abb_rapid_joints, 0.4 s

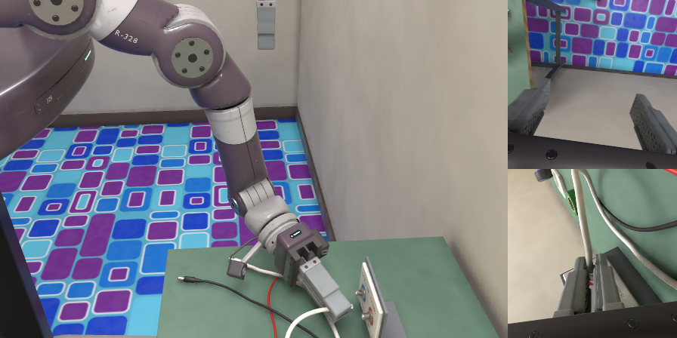R joints -19 85 23 60 77 -69 -91, 548 -236 861, 56 -77 -31, -4 35 -94, 11. L joints -3 22 12 104 0 42 3, 447 172 1119, 0 0 -100, 0 100 0, 94. Torso joints 837. Base. Camera 450 -711 1410, -3 83 -55, 100 2 -1
T_ROB_R: MoveAbsJ [-19.0,85.3,23.2,60.5,77.0,-69.3,-91.2], vmax, fine, tool0;
T_ROB_R: g_MoveTo 10.5;
T_ROB_L: MoveAbsJ [-2.5,22.1,11.8,103.7,0.0,42.5,2.5], vmax, fine, tool0;
T_ROB_L: g_MoveTo 94.0;
Set_torso [836.7];
Set_base [0.0,0.0,0.0];

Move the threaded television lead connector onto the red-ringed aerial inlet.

T_ROB_R: MoveAbsJ [-16.5,84.7,23.4,60.8,74.5,-67.9,-90.7], vmax, fine, tool0;
T_ROB_R: g_MoveTo 8.0;
Set_base [0.0,0.1,0.0];
